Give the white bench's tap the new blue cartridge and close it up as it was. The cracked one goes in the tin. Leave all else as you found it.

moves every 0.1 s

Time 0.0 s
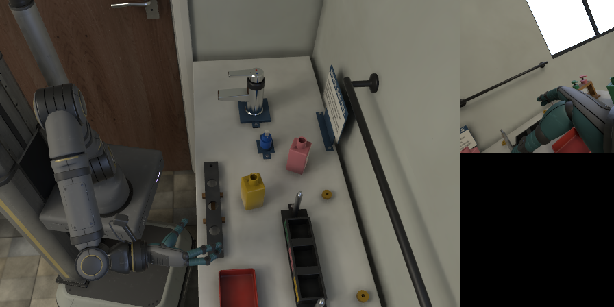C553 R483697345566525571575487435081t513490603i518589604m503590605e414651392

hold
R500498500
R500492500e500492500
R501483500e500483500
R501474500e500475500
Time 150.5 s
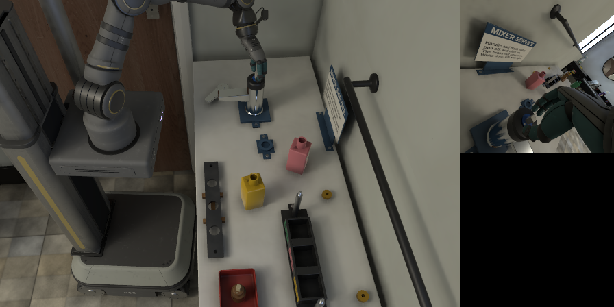C553 R519709484500600500538500408028t513519604i518559605m504560605e437640476

Rt500498500m500501500
Rt500499500m500501500
hold
hold
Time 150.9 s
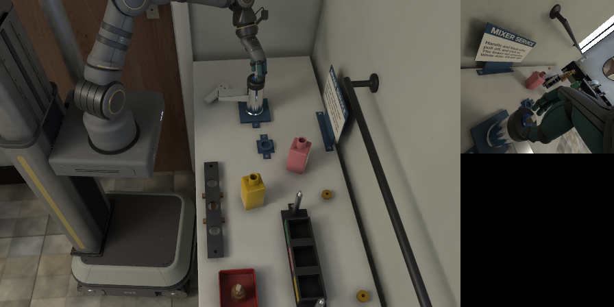C553 R519709484500600500538500408031t513517604i518561605m504561605e437640476

R501504499
R500508499
R500511499
R500512499
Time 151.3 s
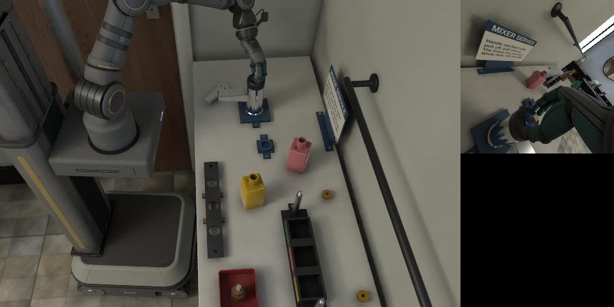C553 R519711484500600500538500408031t513517604i518561605m504561605e438640476

R500512499
R500513499
R500514500i500501500
hold
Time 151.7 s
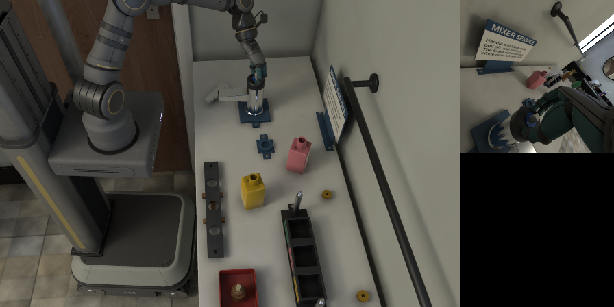C553 R519712483502600500538499408032t513516605i518560605m504560604e438641477

Ri500502501m500502502
hold
Rt500502500
Ri500503501m500503502
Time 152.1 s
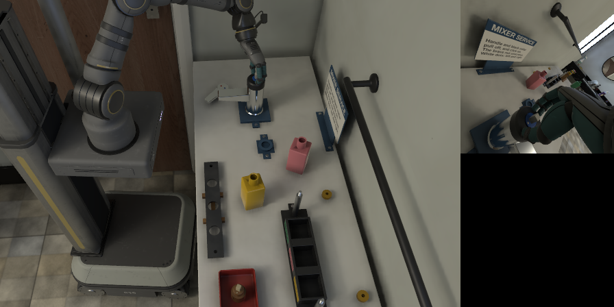C553 R519712483502600499538498408032t512516605i518560605m503560604e438641477

hold
Rt501503500m500503503
R500510500t501496500i500510502m500510503
R500503500t501489500i500518501m500518502
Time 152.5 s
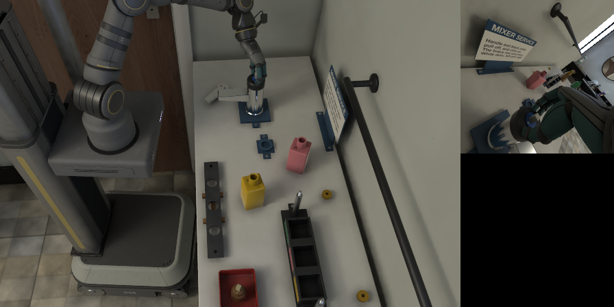C553 R519712483502600499538498408032t513516605i518561605m503561604e438641477

R500497500t501480499i500526499m500527501
R501492497i500529497m500529499
R501488498t499491500i500509499m500514499
Ri500497500m500498499
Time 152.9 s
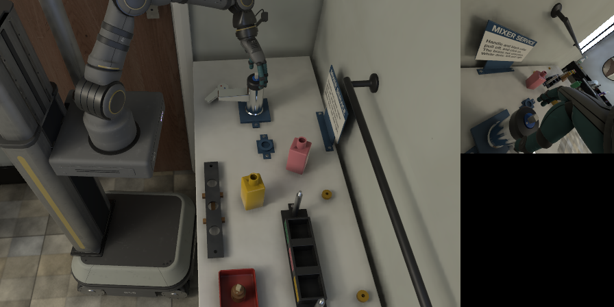C553 R519710484500600500538500408079t513498604i518589604m503590605e438640476

Ri500492501m500492500
Rt500501500m500493500
hold
hold
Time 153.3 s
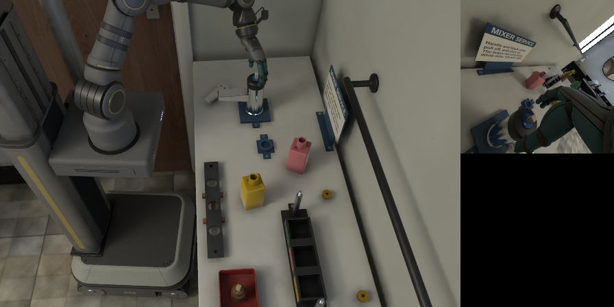C553 R519709484500600500538500408070t512498605i518581605m503581605e438640476

hold
hold
R499500498502500496500
R499501498504500491500
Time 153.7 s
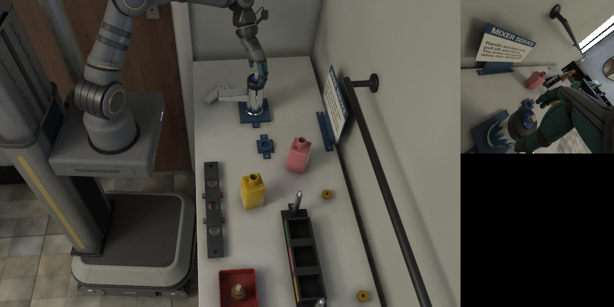C553 R519709484501600500538500408070t513498605i518581605m503581605e437640475

R498503498507500485500
R497504498508500481500
R496505497509500478500
R496505497509500477500
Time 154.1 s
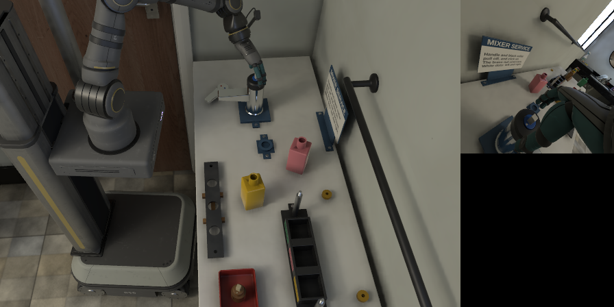C553 R519710483521597508538500408070t513498605i518581605m503581605e431635472

R496506498510500477500
R497506498510500478500
R497505498509500480500
R498506498507500483500
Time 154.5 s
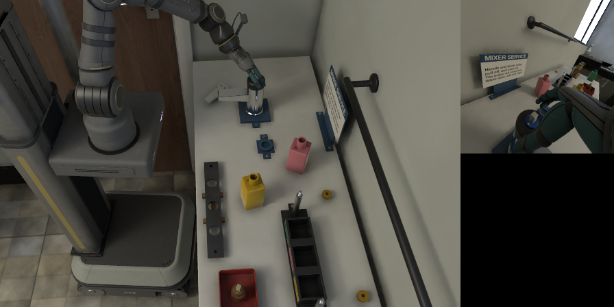C553 R518712483545587519538500408070t513498605i518581605m503581605e423632470

R499510499505500489500
R500515499
R500513499
R500508499
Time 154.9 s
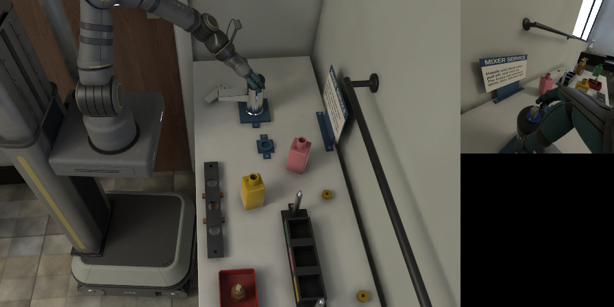C553 R518716483553582522538500408070t513498605i518581605m503581605e421634474

hold
hold
hold
Rt500503500i500495500m500497500
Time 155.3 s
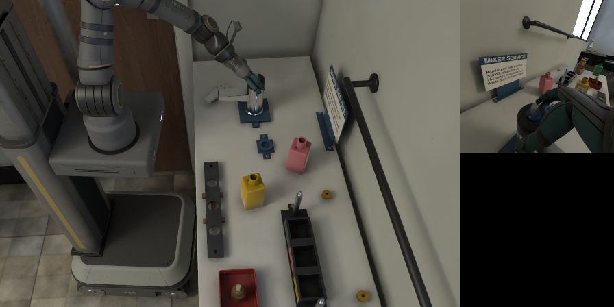C553 R518717483553582522538500408070t513498605i518581605m503581605e421634474

Rt500505500i500493500m500495500
Ri500493500m500495500
Rt500505500i500493500m500495500
Rt500505500i500494500m500495500
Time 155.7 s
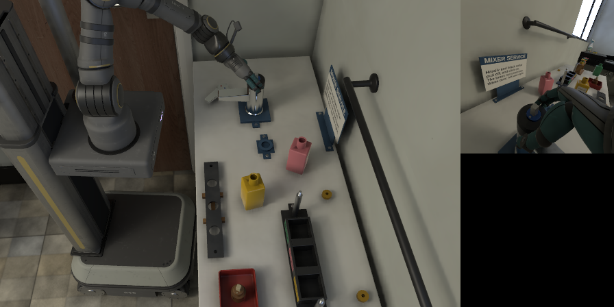C553 R518717483553582522538500408058t513503605i518573605m504576605e421634474

Ri500499500m500495500
Rt500504500m500495500
Rt500504500m500495500
Rt500507500i500493500m500498500
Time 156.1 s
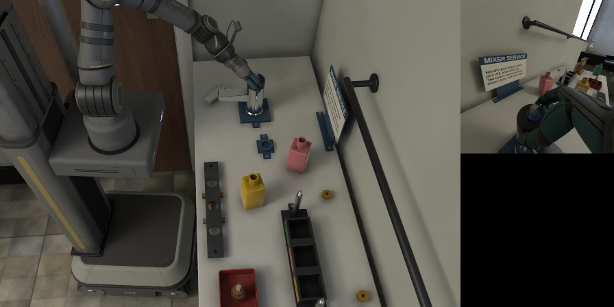C553 R518717483553582522538500408053t513507605i518573605m503572605e421634474

Rt501523497i500483499m500493499
Rt503537491i499474496m500487498
Rt503539488i499472494m500486497
Rt504540487i499471493m500484496
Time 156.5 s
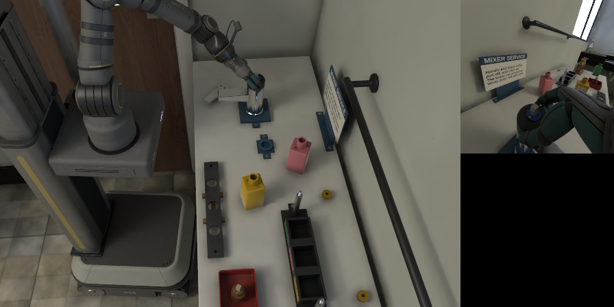C553 R518717483553582522538500408049t513509605i518571605m503571605e421634474

R501499499
R501497499i499470493
hold
hold
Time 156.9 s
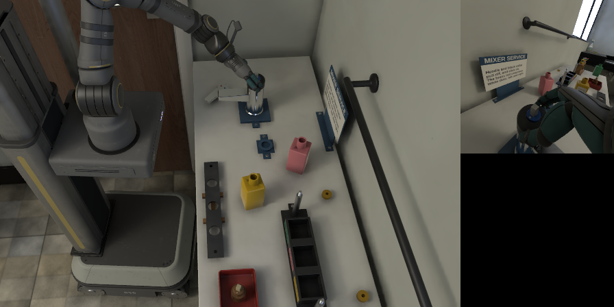C553 R518716483553582522538500408048t512509605i517570605m502570605e421634474

hold
Rt503531492i500478496m501488498
R500499499t501511499i500492500m501496500
R500500499t500499500i500501500m500501500
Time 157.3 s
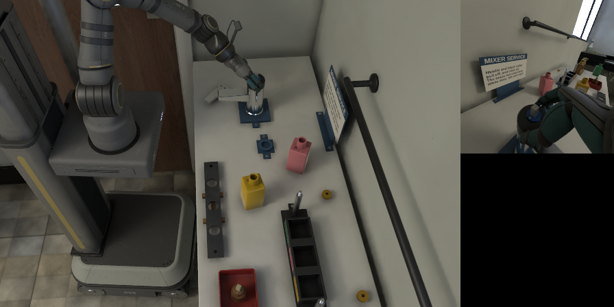C553 R518716483553582522538500408049t511509605i517571605m502571605e421634474

R500498499i500501500m500501500
R500489499t500499500i500502500m500502500
R500477499t501499500i500502500m500502500
R499468500499499501500t501495500i500505500m500505500
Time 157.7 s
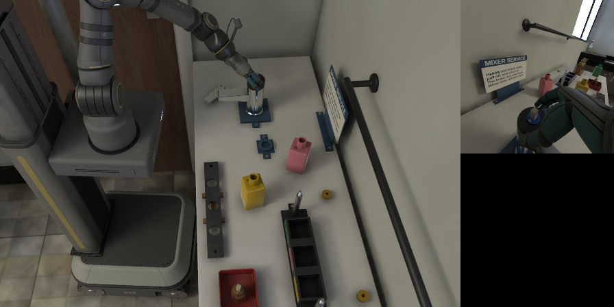C553 R518713483553581522538500408054t511506604i517573605m502573605e421633472

R497465502498498502500t501490499i500510500m501510500
R488471510496495505500t501491500i501508500
R478481520494492509500t501495500i501503500m501504500
R468496529491490513500t500499500i501499500m500499500
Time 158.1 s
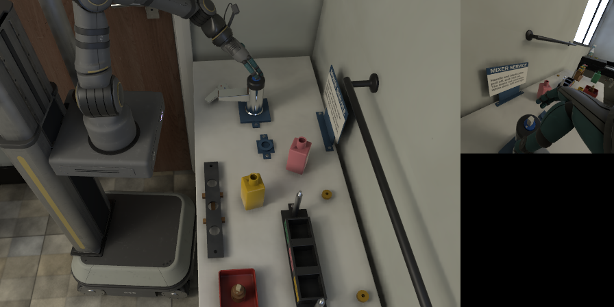C553 R514704486548585522543499410072t513497604i517582605m503582605e419629463

R463508535489488515500t500501500i500498500m500498500
R462521536488487516500i500499500
R463531535489486517500
R468540530489486517500
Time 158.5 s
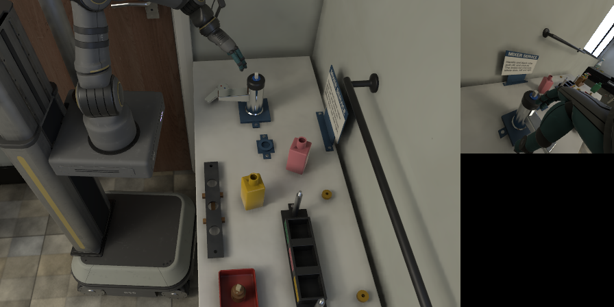C553 R501709498530594515556496417070t513498604i518580605m503581605e418630466

R474547525489486517500
R481551519489486517500
R488551513490487516500
R494543507492490513500
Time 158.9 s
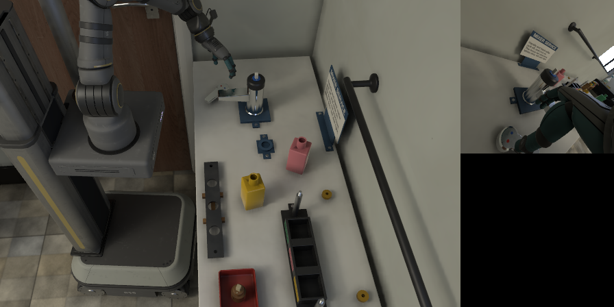C553 R493726505509599505569497428070t513498604i518580605m503580605e420636477

R497533503494493509500
R499520501497496506500
R500510500
R501504500500499501500
